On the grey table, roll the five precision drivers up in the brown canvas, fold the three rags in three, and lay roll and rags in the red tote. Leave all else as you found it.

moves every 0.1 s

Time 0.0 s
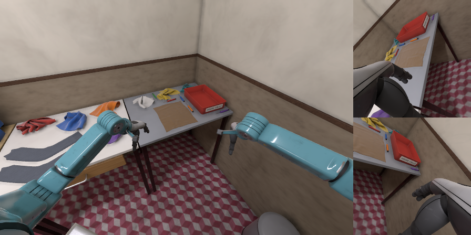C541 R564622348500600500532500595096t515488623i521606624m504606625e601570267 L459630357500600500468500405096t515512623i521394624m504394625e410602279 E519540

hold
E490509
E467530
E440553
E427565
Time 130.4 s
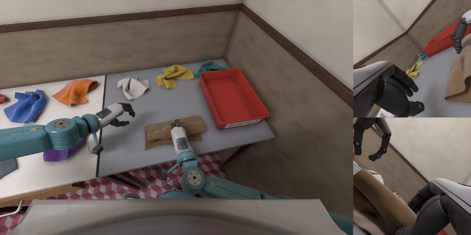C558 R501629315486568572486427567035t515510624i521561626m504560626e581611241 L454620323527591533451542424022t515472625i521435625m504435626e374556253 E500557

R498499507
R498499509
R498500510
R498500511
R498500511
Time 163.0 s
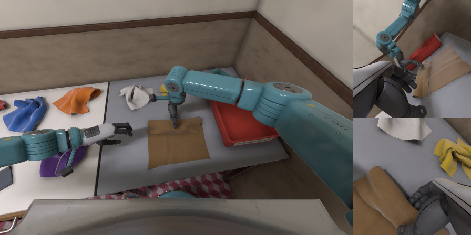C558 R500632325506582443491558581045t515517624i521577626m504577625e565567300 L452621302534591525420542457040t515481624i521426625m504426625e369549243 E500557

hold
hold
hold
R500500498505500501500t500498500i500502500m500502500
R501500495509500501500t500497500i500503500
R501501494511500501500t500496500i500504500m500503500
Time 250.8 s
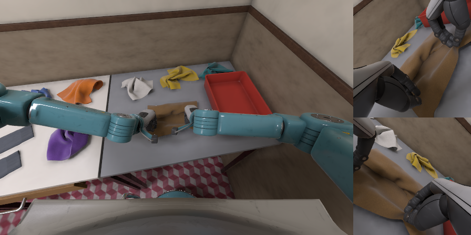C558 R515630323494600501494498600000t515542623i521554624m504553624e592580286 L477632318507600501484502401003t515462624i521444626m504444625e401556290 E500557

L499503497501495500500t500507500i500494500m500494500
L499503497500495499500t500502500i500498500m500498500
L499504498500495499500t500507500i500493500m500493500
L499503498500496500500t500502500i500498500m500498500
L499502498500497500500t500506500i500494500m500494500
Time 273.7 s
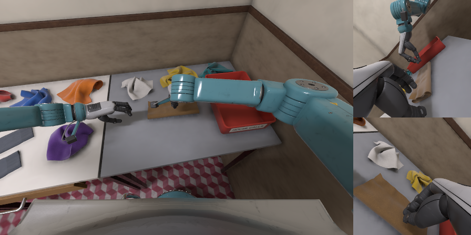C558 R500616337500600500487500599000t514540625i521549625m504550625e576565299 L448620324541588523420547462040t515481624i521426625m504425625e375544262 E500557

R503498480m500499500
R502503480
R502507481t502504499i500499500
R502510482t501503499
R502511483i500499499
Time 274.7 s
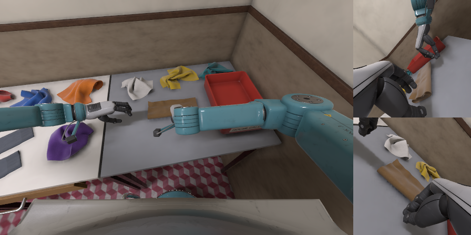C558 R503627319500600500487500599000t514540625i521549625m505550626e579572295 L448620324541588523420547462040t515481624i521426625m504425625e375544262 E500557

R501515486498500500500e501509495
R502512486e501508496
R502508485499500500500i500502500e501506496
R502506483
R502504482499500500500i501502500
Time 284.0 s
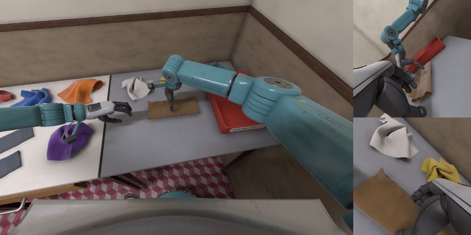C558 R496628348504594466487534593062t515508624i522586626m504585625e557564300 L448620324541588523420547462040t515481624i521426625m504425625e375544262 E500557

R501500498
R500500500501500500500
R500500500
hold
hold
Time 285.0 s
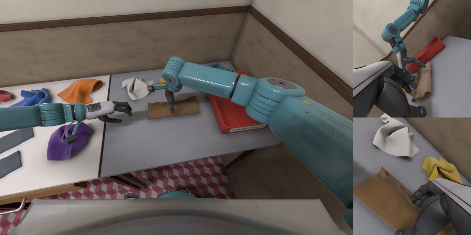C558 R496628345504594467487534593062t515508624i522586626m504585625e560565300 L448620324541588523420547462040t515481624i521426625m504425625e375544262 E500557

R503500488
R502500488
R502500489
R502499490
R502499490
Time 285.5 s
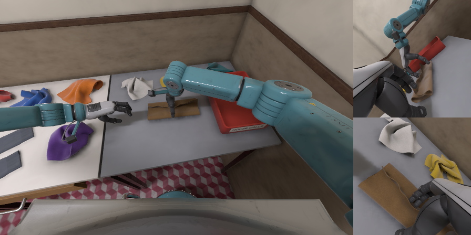C558 R497628339504594467487534593062t515508624i522586626m504585625e564566300 L448620324541588523420547462040t515481624i521426625m504425625e375544262 E500557

R502499490
R502500490
R502499491
R502499491
R501499489e505498501
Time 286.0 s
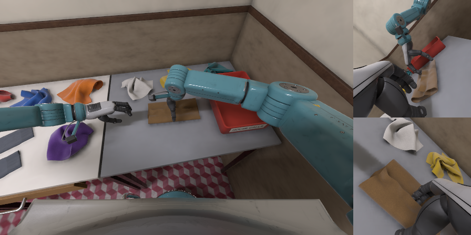C558 R498628334504594466487534593062t515508624i522586626m504585625e568567300 L448620324541588523420547462040t515481624i521426625m504425625e375544262 E500557

R502500488
R502499488
R503500487
R502499487501500500500
R502499488
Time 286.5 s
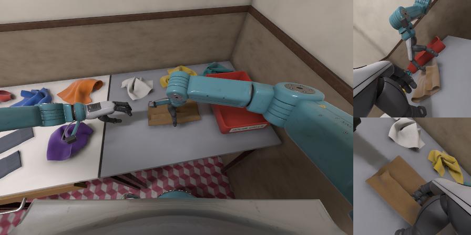C558 R499627327504594468487533594062t515508624i522586626m504585625e571567299 L448620324541588523420547462040t515481624i521426625m504425625e375544262 E500557

R502500493
hold
hold
hold
hold
hold
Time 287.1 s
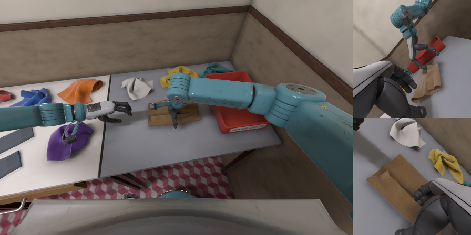C558 R500627326504594467487533594062t515508624i522586626m504585625e572568299 L448620324541588523420547462040t515481624i521426625m504425625e375544262 E500557

R500503496501500500500
R500505493502500500500
R501507492502500500500
R502507492502500500500
R502507492503500500500
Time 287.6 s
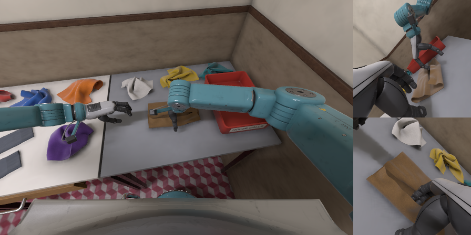C558 R500630323504595470487530594062t515508624i522586626m504585625e573570298 L448620324541588523420547462040t515481624i521426625m504425625e375544262 E500557

R502507492503500500500
R501507494503500501500
R501506496504500501500
R501506496505500500500
R500506495505500500500
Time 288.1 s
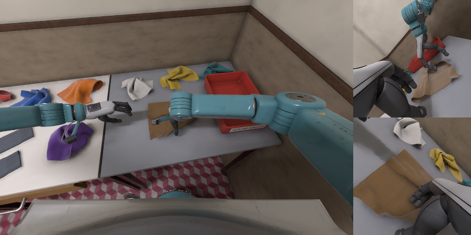C558 R501633320503597477487523596062t515508624i522586626m504585625e575572296 L448620324541588523420547462040t515481624i521426625m504425625e375544262 E500557

R500506496505500501500
R501506496505500501500
R502504493
R502502489i500499500
R502501487e503500499
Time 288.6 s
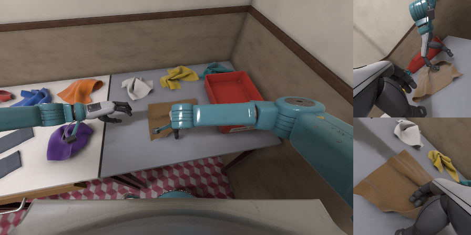C558 R501635318502599484487516598063t515508624i522587626m504585625e577575295 L448620324541588523420547462040t515481624i521426625m504425625e375544262 E500557

R502501487e503500499
R503501487i499498499e503501499
R502501487
R502501488
R502501488
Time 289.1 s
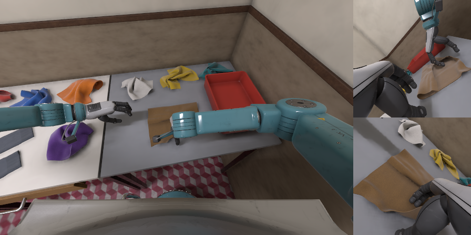C558 R502635311502599484487516598062t515508624i521584625m504586625e578575294 L448620324541588523420547462040t515481624i521426625m504425625e375544262 E500557

R503501488
R502501488i500501501m500499500
R502501488
R502501488
R502501487
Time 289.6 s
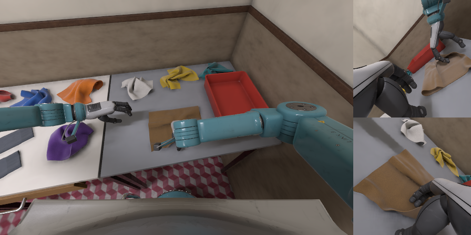C558 R504635304502599484487516598063t515508624i521586626m504585625e579577293 L448620324541588523420547462040t515481624i521426625m504425625e375544262 E500557

R502501488i501499500
R501501492
Ri501498500
hold
R500501500
R500501500500500500500i500498500
hold
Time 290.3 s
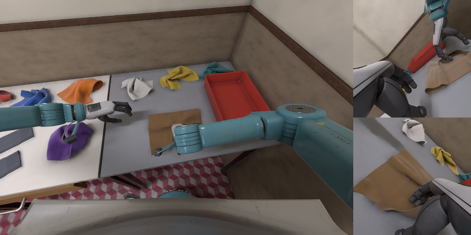C558 R504635301502599484487516598062t515508624i522586625m504585625e580578292 L448620324541588523420547462040t515481624i521426625m504425625e375544262 E500557

R501501500 L501500500
R503501499 L504500499 B501503500
R506501498 L507500499 B501506500
R508501498 L508500499 B502508500
R511501498e510496499 L510500498 B502510500
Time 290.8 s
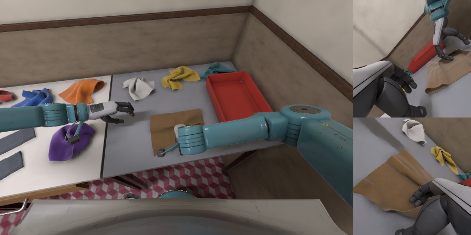C558 R507635301502599484487516598062t515508624i521585625m504585625e583578291 L451620324541588523420547462040t515481624i521426625m504425625e376545263 E500557

R513501497i499498499e512495499 L513500497 B503512500
R514501497 L514500497 B503514500
R514501497 L514500497 B503514500
R514500497 L514500497 B503514500
R514500497i500501501m500501501 L513500497 B503513501
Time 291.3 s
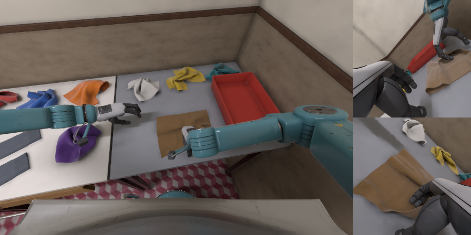C558 R514635299502599484487516598061t515508624i521583624m504585625e590576290 L459620322540588523420547462040t515481624i521426625m504425625e377547264 E500557

R512501498i501502501 L512500498 B503512501
R510501498 L510500498 B502510500
R508501498m500502500 L508500498 B501508500
R506501498 L506500498 B501505500
R503501499i500501500 L503500499
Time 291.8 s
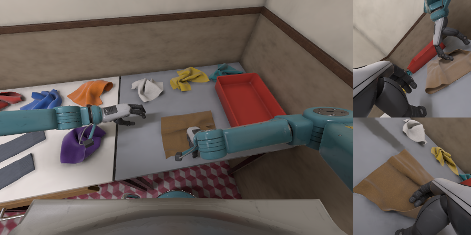C558 R519635298502599484487516598062t515508624i521585625m504585625e594576288 L463620321541588523420547462040t515481624i521426625m504425625e378549265 E500557

hold
hold
hold
hold
R500500500500500500500m501501500e501504497
Re502515488
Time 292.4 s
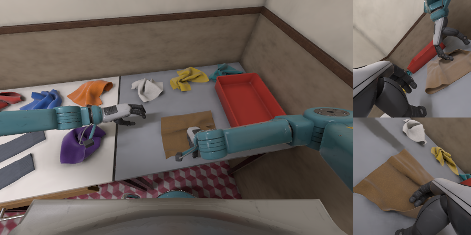C558 R519635298502599484487516598062t515508624i521585625m504586625e594576287 L463620321541588523420547462040t515481624i521426625m504425625e377549265 E500557

Re502524480
Rm500499500e501527477
Rm499499500e499527476
Re497526475
Re495525474
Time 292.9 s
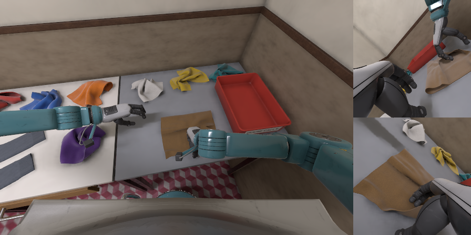C558 R519635298502599484487516598062t515508624i521585625m504586625e595589275 L463620321541588523420547462040t515481624i521426625m504425625e377549265 E500557

Re493524474
Re492522475
hold
hold
hold
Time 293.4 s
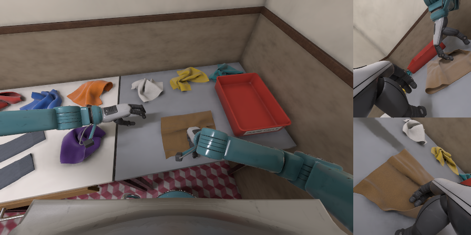C558 R519635298502599484487516598062t515508624i521586625m504585625e592598266 L463620321541588523420547462040t515481624i521426625m504425625e377549265 E500557

R500498503499501500500t500501500i500499500m500499500
R499495506498501500500t500502500i500498500m500498500
R500493510496502500500t500505500i500497500m500499500
R501492511495503499500t500503500i500498500m500498500
R503493512495504499500t500503500
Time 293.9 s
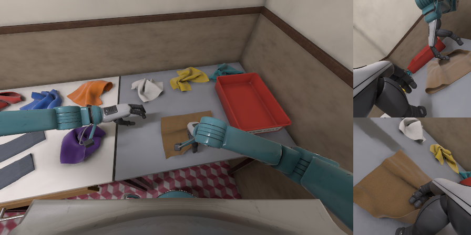C558 R519632302502598478491522597057t515512624i521583625m504584625e590596269 L463620321541588523420547462040t515481624i521426625m504425625e377549265 E500557

R506495512495505500500t500506500i500496500m500497500
R511497511494505500500t500502500m500496500
R514498510493505500500t500503500i500497500m500498500
R516499510494506501500i500498500m500498500
R516499508495506501500
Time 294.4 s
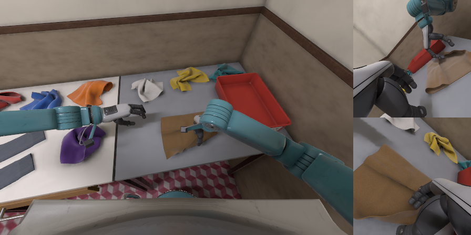C558 R526631307498595467500533595049t515515624i521579625m504580625e591594271 L463620321541588523420547462040t515481624i521426625m504425625e377549265 E500557

R516499503496505501500t500505500i500496500m500498500
R515499498497504500500t500503500i500496500m500495500
R514499492498504500500i500498500m500499500
R513499488498504501500t500506499i500496499m500497499
R513499486498503501500t500499500i500499500m500499500
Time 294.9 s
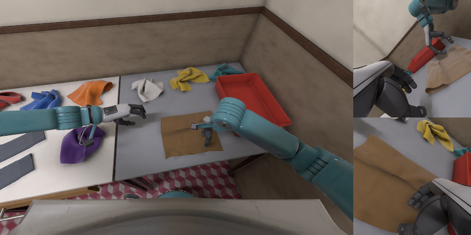C558 R532630305495593463506537593042t516519624i521575625m504577625e597594268 L463620321541588523420547462040t515481624i521426625m504425625e377549265 E500557

R512498487499503500500t500503500i500497500m500498500
R511499487t499498501i500500501
R510499487500502500500t500502500i500499500
R508499487t500499500i500501500m500499500
R507499489500501500500t500499500
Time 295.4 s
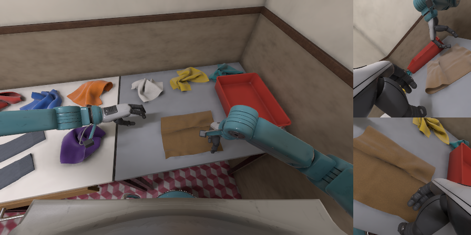C558 R538629297493593463510538592039t515520624i521574625m504575625e603593262 L463620321541588523420547462040t515481624i521426625m504425625e377549265 E500557

R506500491500501500500
R504500493
R502500495
hold
hold
hold
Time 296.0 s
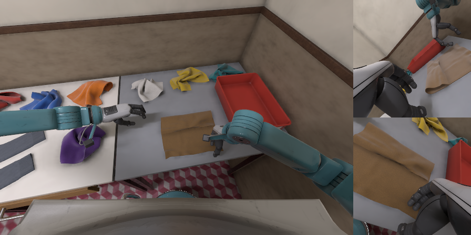C558 R540629294493593463510538592040t515519624i521574625m504574625e606593260 L463620321541588523420547462040t515481624i521426625m504425625e377549265 E500557

R497499503502499499500
R493497506505498499500
R490496508508497498500
R487496510509496498500t500499500i500501500m500501500
R486496512511495498500
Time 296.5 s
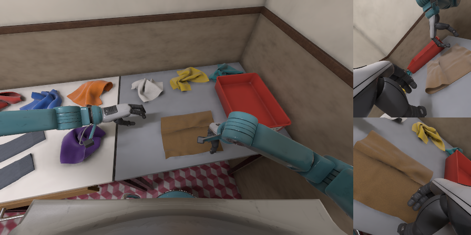C558 R537628297496596471508530595040t515519624i521574625m504574625e602594262 L463620321541588523420547462040t515481624i521426625m504425625e377549265 E500557

R485497513513494498500i500501500
R485497513513494498500t500499500
R485497513513495499500i500501500m500501500
R486497513514495500500
R486498513514495500500t500499500
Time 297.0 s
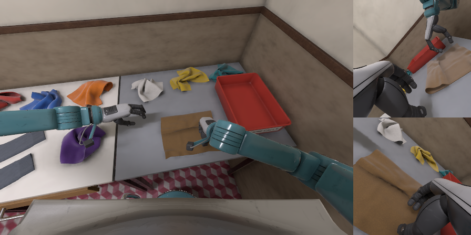C558 R528626306500600496498504600043t515518624i521576625m504576625e598595265 L463620321541588523420547462040t515481624i521426625m504425625e377549265 E500557

R486499514515495500500
R486500514515494501500
R486501513515494502500e500500499
R487502513516495502500t500499500i500501500e500500499
R488503514515495502500
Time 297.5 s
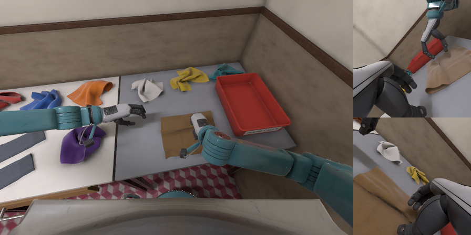C558 R521627314498597523489477597044t515518624i521576625m504576625e596596265 L463620321541588523420547462040t515481624i521426625m504425625e377549265 E500557

R490504514514496502500
R493504514511497502500
R495503513509498502500
R497503512506499501500
R498504509504500501500
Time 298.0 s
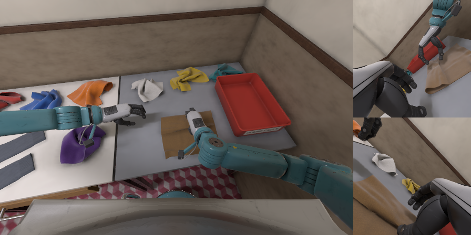C558 R517628322494591541485459590045t515517624i521577625m504576625e596597264 L463620321541588523420547462040t515481624i521426625m504425625e377549265 E500557

R498502507
R498500506
R499499506
R499498505
R499497503501500500500
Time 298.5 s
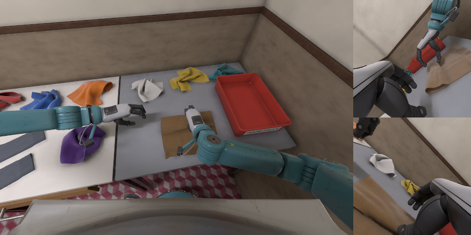C558 R516628325493590542485457589045t515517624i521577625m504576625e595597265 L463620321541588523420547462040t515481624i521426625m504425625e377549265 E500557

R500495502
R500494501501500500500
R500494502
R499495503
R499495504m500501500
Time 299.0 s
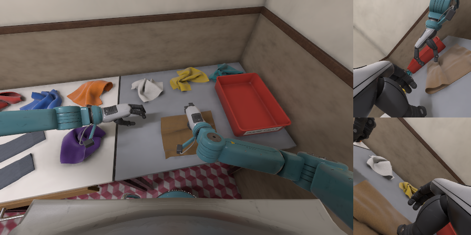C558 R516626326493590544485456588045t515517624i521577625m504576625e594596266 L463620321541588523420547462040t515481624i521426625m504425625e377549265 E500557

R499495505
R498495506
R498496508e498496508
R498497510
R497498511
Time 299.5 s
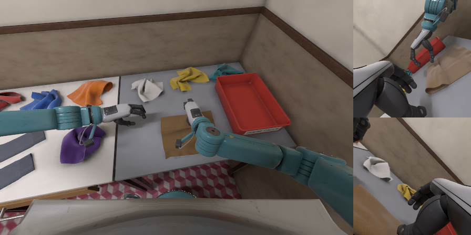C558 R515623330493590544485456589045t515517624i521577625m504577625e593595269 L463620321541588523420547462040t515481624i521426625m504425625e377549265 E500557

R497498512
R497498511
R498498510
R499498507
hold
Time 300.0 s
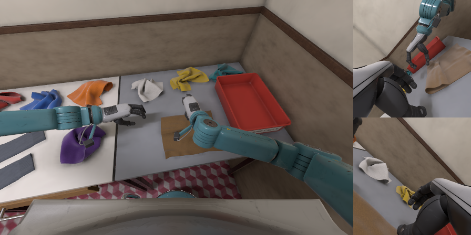C558 R514622335493590544485456589045t515517624i521577625m504577625e591594272 L463620321541588523420547462040t515481624i521426625m504425625e377549265 E500557

hold
hold
R502501496
R503501492
R505502488
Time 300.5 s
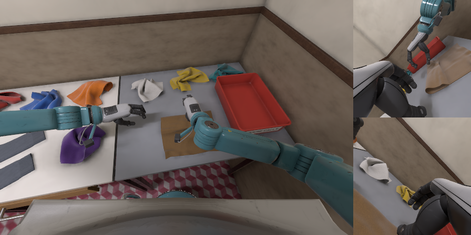C558 R514622334493590544485456588045t515517624i521577625m504577625e592595271 L463620321541588523420547462040t515481624i521426625m504425625e377549265 E500557

R506503486
R506505485
R506506485e509500493
R505507486
R504508488499500501500
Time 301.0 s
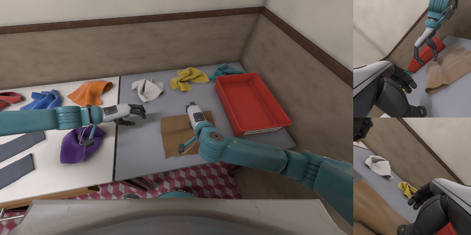C558 R517625326493590544485456588045t515517624i521577625m504577625e596595267 L463620321541588523420547462040t515481624i521426625m504425625e377549265 E500557

R502511490
R502513491
R501514494
R500514498
R499511502
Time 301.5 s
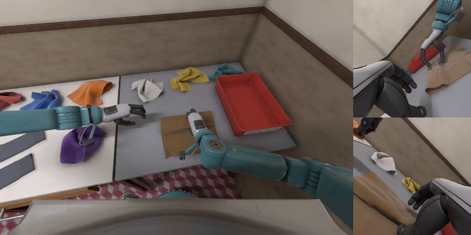C558 R518632323492590543486456589045t515517624i521577625m504577625e597597262 L463620321541588523420547462040t515481624i521426625m504425625e377549265 E500557

R499507504
R500504505
R499501505
R499500505
R499500505
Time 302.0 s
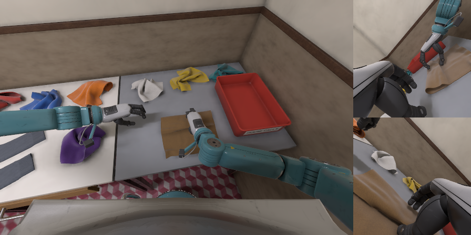C558 R517633325492590543486456589045t515517624i521577625m504577625e596597263 L463620321541588523420547462040t515481624i521426625m504425625e377549265 E500557

R500498504501500500500
R500495503
R499494503
R499495503
R499495503
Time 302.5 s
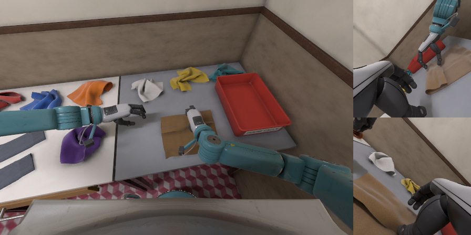C558 R517631327493590544486456588045t515517624i521577625m504577625e596597264 L463620321541588523420547462040t515481624i521426625m504425625e377549265 E500557

R499496504
R499496506
R499496507
R499497509e499496508
R498499510
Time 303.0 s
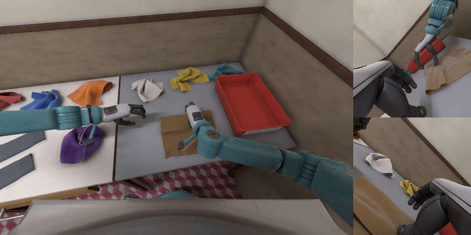C558 R517629331493590544486456588045t515517624i521577625m504577625e595596267 L463620321541588523420547462040t515481624i521426625m504425625e377549265 E500557

R498500511
R498499512
R498499512
R498500511
R499500507
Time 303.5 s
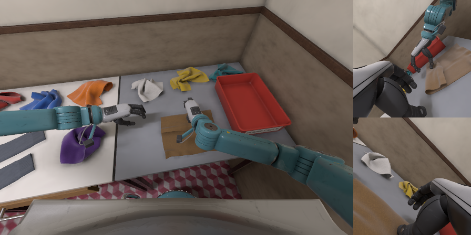C558 R515629337492590544486456589045t515517624i521577625m504577625e593595270 L463620321541588523420547462040t515481624i521426625m504425625e377549265 E500557

hold
hold
hold
R503497498500501500500
R506493497499502499500
R510491495498504499500
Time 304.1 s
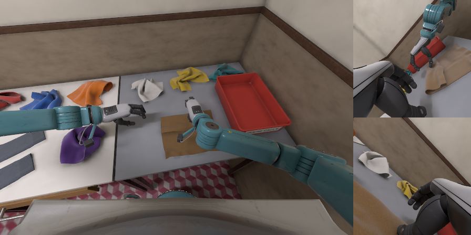C558 R517627336494590543487457589045t515517624i521577625m504577625e593595270 L463620321541588523420547462040t515481624i521426625m504425625e377549265 E500557

R513491494498505500500
R517494492499505500500
R520498490500506500500e513497493
R522501489500506500500
R524502489500506500500
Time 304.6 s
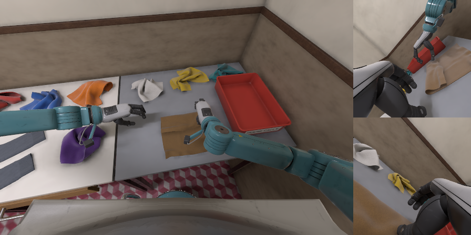C558 R527625331498591542496458591045t515517624i521577625m504577625e599594266 L463620321541588523420547462040t515481624i521426625m504425625e377549265 E500557

R524503489500506500500
R523504490500505500500
R520505494500504500500
R517506497500504499500
R514510500
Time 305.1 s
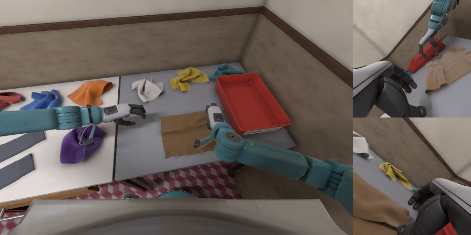C558 R538628328502591542504458590045t515517624i521577625m504577625e606593260 L463620321541588523420547462040t515481624i521426625m504425625e377549265 E500557

R511514501500502500500
R508514502
R505511502500501500500
R502507505e499498504
R499503510
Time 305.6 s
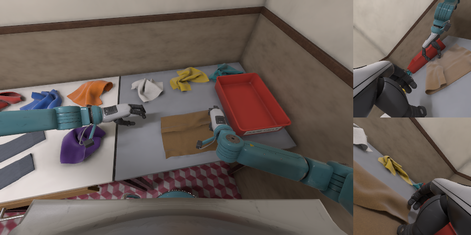C558 R541634330503591542505457590045t515517624i521577625m504577625e607593259 L463620321541588523420547462040t515481624i521426625m504425625e377550265 E500557

R498500512
R498500511
R497499510
R497498508
R497497507
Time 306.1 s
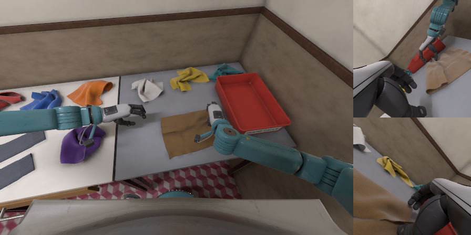C558 R540633335503591542506458590045t515517624i521577625m504577625e605592262 L463620321541588523420547462040t515481624i521426625m504425625e377550265 E500557

R497496506
R495495507
R494494507500499500500
R494493507
R494492507500498500500
